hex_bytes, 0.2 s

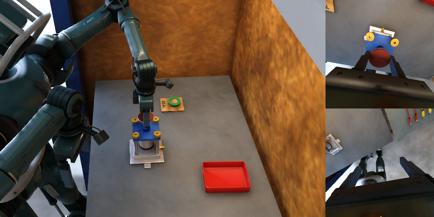R -205 739 627, 0 100 0, -17 0 -98, 110. L -46 921 1007, -1 100 0, 9 0 -100, 55. Base. Camera 1105, 1 66 75, 100 -2 0

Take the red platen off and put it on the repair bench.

8008008008008008000008007FC719800800800979800800800
